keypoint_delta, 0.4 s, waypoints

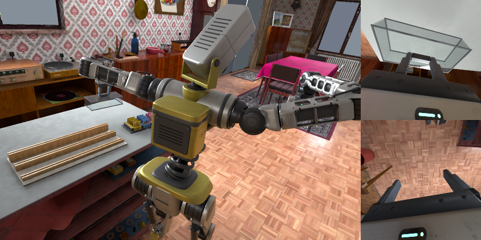R 548 414 890, 0 100 0, -88 0 48, 110. L -421 535 1340, -19 96 19, -72 -1 -69, 48. Base. Camera 684, 5 44 89, 99 -10 0

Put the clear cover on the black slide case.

R500500500500499500500499500 L651500447510500508497500493 B500500500
